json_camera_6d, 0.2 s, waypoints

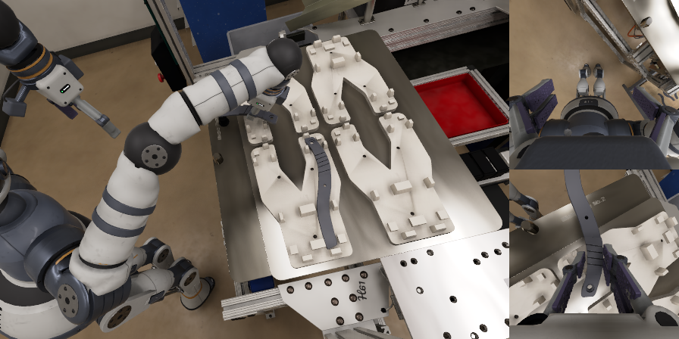R -1 -157 699, -22 16 96, 32 -92 22, 30. L -333 -99 575, 15 46 88, 82 43 -36, 120. Camera 603, -15 -46 -88
{"right": {"position": [-0.001, -0.157, 0.699], "rotation": [-0.922, -0.357, -0.150, 0.321, -0.921, 0.223], "gripper": 0.030}, "left": {"position": [-0.333, -0.099, 0.575], "rotation": [0.548, -0.776, 0.311, 0.823, 0.435, -0.365], "gripper": 0.120}}

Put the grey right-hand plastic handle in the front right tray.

{"right": {"position": [-0.026, -0.126, 0.688], "rotation": [-0.954, -0.077, -0.290, -0.019, -0.949, 0.314], "gripper": 0.000}, "left": {"position": [-0.333, -0.099, 0.575], "rotation": [0.548, -0.777, 0.311, 0.823, 0.435, -0.365], "gripper": 0.120}}
